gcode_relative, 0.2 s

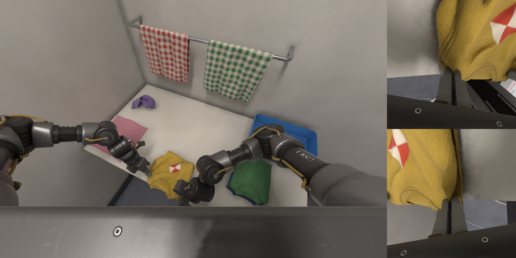R 246 65 48, 11 43 -90, -38 -81 -44, 3. L 332 223 50, -26 -36 -89, -38 -81 44, 3. Base. Head 0 56. Camera 121 1 759, 56 0 -83, 0 -100 0

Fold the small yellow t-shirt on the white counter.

T1 G91 G1 X-1.3 Y0.6 Z-3.2 A0.0 B0.0 C0.0 S1.1
T2 G91 G1 X-0.9 Y1.0 Z-3.6 A0.0 B0.0 C0.0 S2.6
